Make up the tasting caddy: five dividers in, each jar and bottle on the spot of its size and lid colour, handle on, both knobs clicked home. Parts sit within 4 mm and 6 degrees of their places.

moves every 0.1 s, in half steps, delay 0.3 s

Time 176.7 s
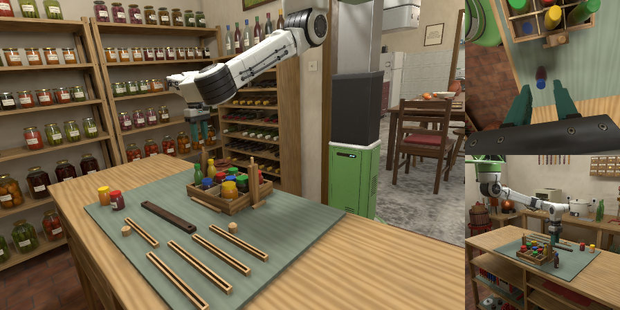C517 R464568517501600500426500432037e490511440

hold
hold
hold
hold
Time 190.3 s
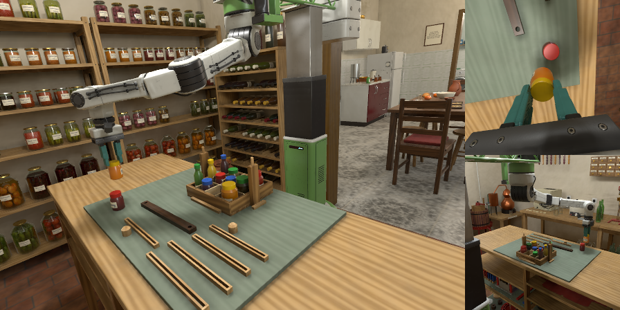C517 R396567473499600499426499432036e475499451

R608476504
R609482506
R611486505
R611490505e599496485
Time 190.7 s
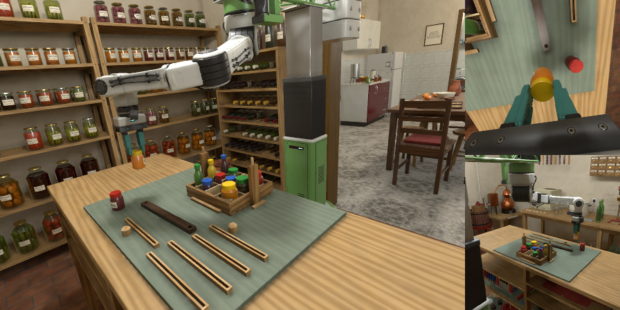C517 R418561474499600500426499432036e495498443

R611492505e602490489
R611492505
R613496505
R611498505
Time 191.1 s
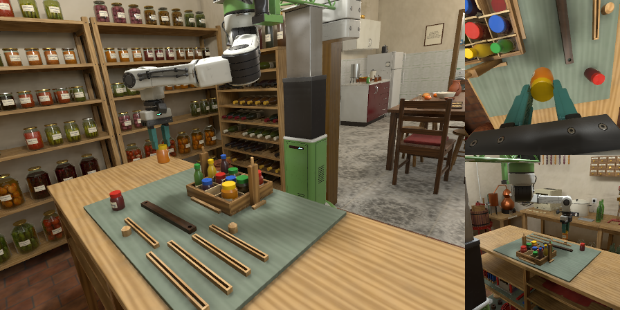C517 R441558475499600500426499432036e516497439

R611500505
R611502505
R611506505
R609510506e625482547
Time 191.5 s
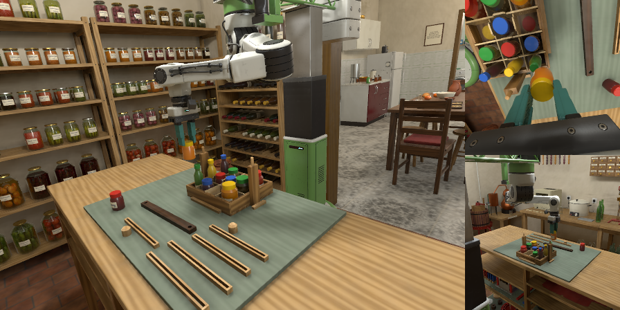C517 R464558476500600500426499432036e540496442

R606516504e622478558
R604528505e618482569
R598540504e608486576
R579554503e585498569
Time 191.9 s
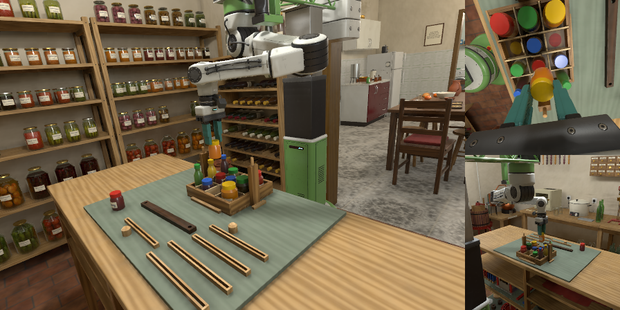C517 R488560477500600500426500432036e566493452

R556564502e554510552
R530558503
R511540501
R502520500
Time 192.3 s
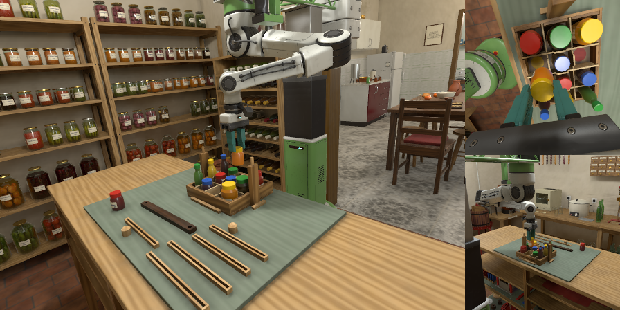C517 R505572477500600500426500432036e584493466

hold
hold
hold
R498504500500500502500
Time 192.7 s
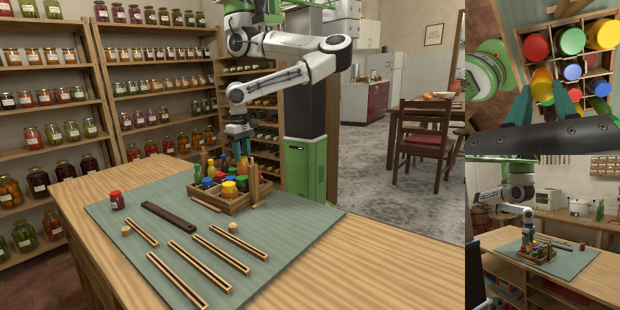C517 R506577478500600500426500432036e585495468

R499512502502500501500
R500524502
R500534500
R498538500
R500538500
